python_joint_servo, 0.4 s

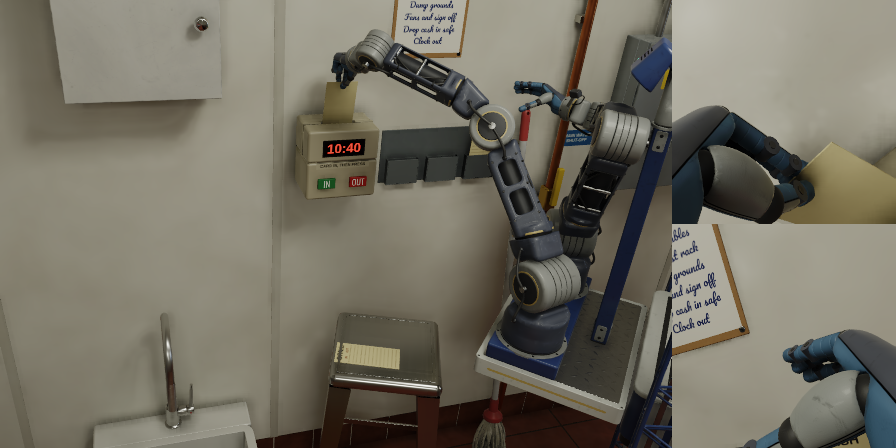R joints 70 -33 -10 141 96 66 -46, 424 -307 1446, 91 35 -21, 40 -84 37, 81, tips 13 -10 103, 18 89 104, 3 90 105, -11 90 102. L joints -32 33 -50 49 67 59 -48, 832 -51 1467, 36 -22 -91, -73 54 -42, 0, tips 12 -29 104, 20 -37 104, 5 -40 104, -9 -36 47. Torso joints 637. Camera 59 1446 1963, 40 -78 -48, -87 -48 6
right.servo_j([1.217, -0.577, -0.173, 2.456, 1.682, 1.148, -0.810])
right.gripper.move(0.081)
right.move_thumb(0.013, -0.010, 0.103)
right.move_index(0.018, 0.089, 0.104)
right.move_middle(0.003, 0.090, 0.105)
right.move_ring(-0.011, 0.090, 0.102)
left.servo_j([-0.551, 0.569, -0.869, 0.851, 1.168, 1.037, -0.835])
left.gripper.move(0.000)
left.move_thumb(0.012, -0.029, 0.104)
left.move_index(0.020, -0.037, 0.104)
left.move_middle(0.005, -0.040, 0.104)
left.move_ring(-0.009, -0.036, 0.047)
torso.move(0.637)

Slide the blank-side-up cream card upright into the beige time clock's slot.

right.servo_j([1.217, -0.577, -0.174, 2.456, 1.682, 1.149, -0.810])
left.servo_j([-0.581, 0.575, -0.840, 0.939, 1.184, 0.957, -0.902])
left.move_thumb(0.014, -0.041, 0.100)
left.move_index(0.019, -0.036, 0.103)
left.move_middle(0.005, -0.035, 0.101)
left.move_ring(-0.009, -0.035, 0.047)
